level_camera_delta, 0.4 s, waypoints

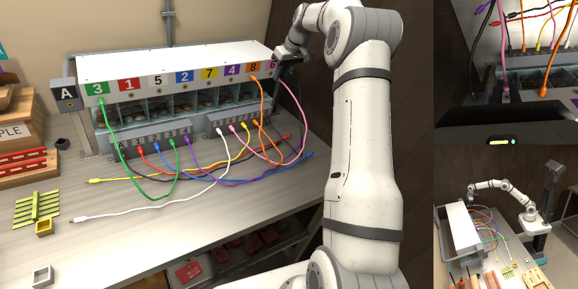R 260 391 853, -11 97 23, -90 0 -43, 13. Base. Camera 615, 5 65 75, 100 -7 0

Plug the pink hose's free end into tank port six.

R497502508501500500487 B500500500
